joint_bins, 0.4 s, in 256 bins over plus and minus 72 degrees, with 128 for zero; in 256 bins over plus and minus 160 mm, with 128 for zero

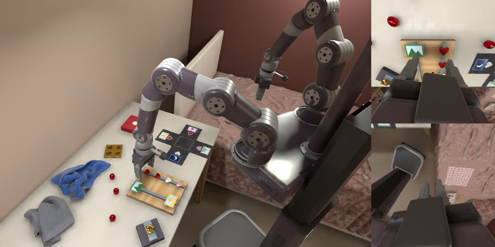R joints 10 11 21 123 0 24 -52, 345 -238 1036, 0 0 -100, 66 -75 0, 20. L joints 35 61 6 100 2 12 -17, 382 414 846, 0 -1 -100, 35 -94 1, 70. Torso joints 799. Base. Camera -216 736 1676, 58 -51 -63, -60 -79 9

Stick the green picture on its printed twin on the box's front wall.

128 128 128 128 128 128 128 53 139 135 128 119 127 129 132 190 128 128 128 128
